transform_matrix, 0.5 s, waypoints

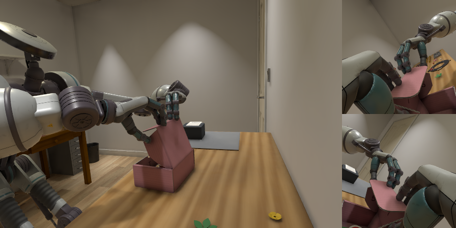R 757 -114 197, 31 54 -78, 36 69 63, 53, tips 21 22 154, 30 96 154, 6 95 154. L 775 44 195, 18 -60 -78, -19 75 -63, 56, tips 21 -21 153, 30 -100 155, 6 -96 155. Base. Camera 1033 -727 351, -32 93 -16, 95 32 -6
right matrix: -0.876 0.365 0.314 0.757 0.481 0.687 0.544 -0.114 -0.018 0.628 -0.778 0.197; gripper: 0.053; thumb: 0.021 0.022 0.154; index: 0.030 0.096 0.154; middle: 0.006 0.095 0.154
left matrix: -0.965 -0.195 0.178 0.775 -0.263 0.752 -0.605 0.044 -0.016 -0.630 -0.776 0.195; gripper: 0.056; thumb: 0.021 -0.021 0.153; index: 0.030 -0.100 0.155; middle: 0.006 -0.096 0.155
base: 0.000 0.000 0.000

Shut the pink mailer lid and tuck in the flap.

right matrix: -0.975 0.168 0.146 0.729 0.222 0.752 0.620 -0.108 -0.006 0.637 -0.771 0.169; gripper: 0.050; thumb: 0.022 0.024 0.154; index: 0.030 0.094 0.154; middle: 0.006 0.094 0.154
left matrix: -1.000 0.016 -0.009 0.747 0.018 0.772 -0.635 0.045 -0.003 -0.635 -0.772 0.167; gripper: 0.052; thumb: 0.021 -0.024 0.153; index: 0.030 -0.096 0.155; middle: 0.006 -0.095 0.155
